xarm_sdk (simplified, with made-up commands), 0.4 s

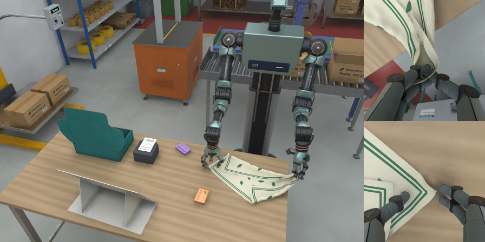R 570 -224 23, 0 0 -100, 15 -99 0, 50, tips 0 -34 146, 12 33 147, -12 33 147. L 624 233 113, 33 11 -94, -76 62 -20, 0, tips 0 15 144, 12 3 146, -12 7 144. Base. Camera 1754 1 1297, -75 -25 -62, -29 96 -4
right.set_servo_cartesian([570.3, -223.8, 22.8, -179.9, 0.1, 8.7])
right.set_gripper_position(336)
right.move_thumb(0.0, -34.0, 145.6)
right.move_index(11.5, 33.1, 146.7)
right.move_middle(-11.5, 32.7, 146.7)
left.set_servo_cartesian([624.0, 233.3, 113.4, -168.1, 16.6, -125.5])
left.set_gripper_position(0)
left.move_thumb(0.0, 14.8, 143.7)
left.move_index(11.5, 3.1, 145.6)
left.move_middle(-11.5, 7.0, 143.6)
base.move(0.0, 0.0, 0.0)

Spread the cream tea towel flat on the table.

right.set_servo_cartesian([570.7, -224.2, 13.7, -179.9, -0.1, 8.7])
right.set_gripper_position(337)
right.move_thumb(0.0, -34.1, 145.5)
right.move_index(11.5, 33.4, 146.6)
right.move_middle(-11.5, 32.8, 146.7)
left.set_servo_cartesian([624.0, 233.2, 113.3, -168.1, 16.5, -125.5])
left.move_thumb(0.0, 9.4, 141.7)
left.move_index(11.5, 8.4, 142.0)
left.move_middle(-11.5, 8.7, 142.2)
base.move(0.0, -0.1, 0.0)
